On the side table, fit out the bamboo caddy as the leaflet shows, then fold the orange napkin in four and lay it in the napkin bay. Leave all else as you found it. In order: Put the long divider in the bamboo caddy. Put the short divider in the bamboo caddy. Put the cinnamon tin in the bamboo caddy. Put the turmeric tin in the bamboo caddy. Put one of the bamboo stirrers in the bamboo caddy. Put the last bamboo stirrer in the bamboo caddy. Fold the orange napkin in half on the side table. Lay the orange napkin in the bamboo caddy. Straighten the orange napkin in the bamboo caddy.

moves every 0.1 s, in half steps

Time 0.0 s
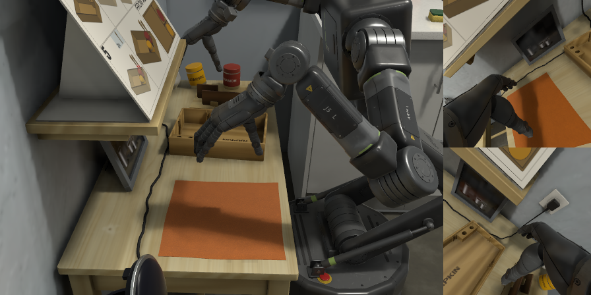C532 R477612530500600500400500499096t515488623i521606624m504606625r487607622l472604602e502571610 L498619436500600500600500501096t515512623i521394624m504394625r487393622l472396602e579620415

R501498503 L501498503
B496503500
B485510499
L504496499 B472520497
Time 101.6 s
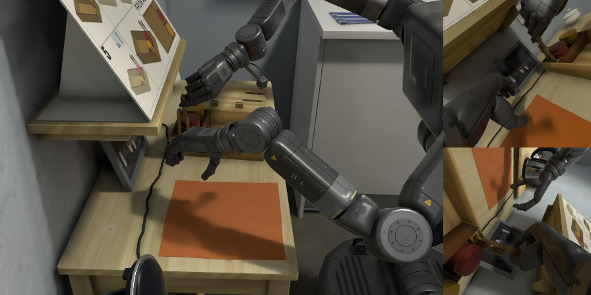C532 R471620494416553508491501400008t515531624i515561626m507545562r490543556l478542551e553560574 L478637448471594518580534450055t515488624i521418625m504418625r488417622l473415609e571634391

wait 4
R502498500
R502500498
R502504500
R504508500
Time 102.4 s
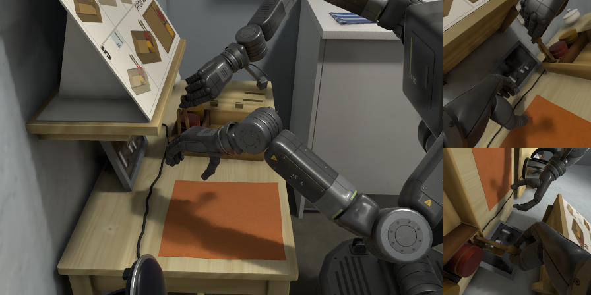C532 R471620494416553508491501400008t515531624i515561626m507545562r490543556l478542551e553560574 L478637448471594518580534450055t515488624i521418625m504418625r488417622l473415609e571634391

R504510502
R504510502
R502506502
hold
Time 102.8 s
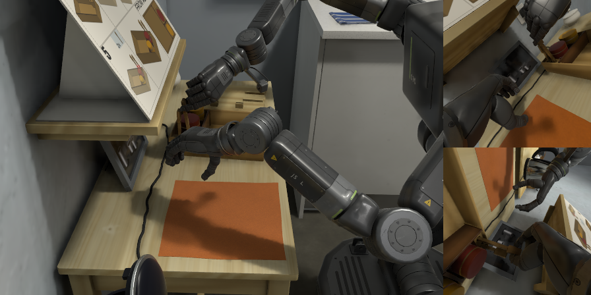C532 R472622494416553508491501400008t515531624i515561626m507545562r490543556l478542551e552562574 L478637448471594518580534450055t515488624i521418625m504418625r488417622l473415609e571634391

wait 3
R508506503500500498500
R512516505500500496500
R514526507498502494500
R512530507498500494500
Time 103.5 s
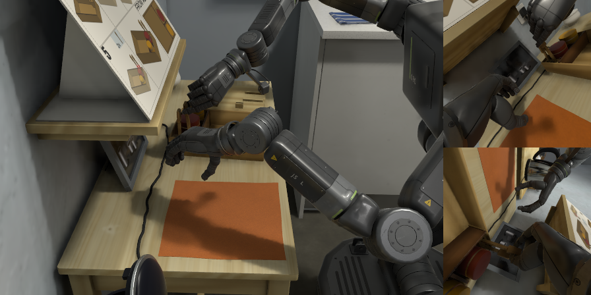C532 R473625494417555508491502400008t515531624i515561626m507545562r490543556l478542551e552564575 L478637448471594518580534450055t515488624i521418625m504418625r488417622l473415609e571634391

R510530505498500494500
R508524503
hold
hold
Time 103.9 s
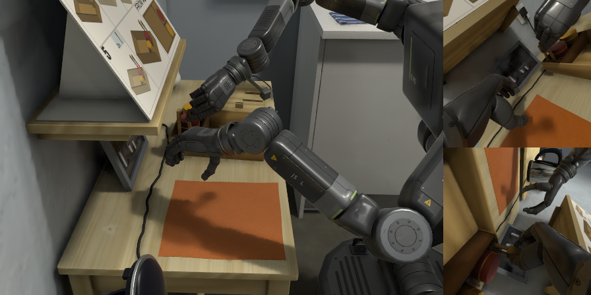C532 R474630495418557508491501400008t515531624i515561626m507545562r490543556l478542551e552567575 L478637448471594518580534450055t515488624i521418625m504418625r488417622l473415609e571634391

R502498500
hold
Rt500509498i502490497
hold
hold
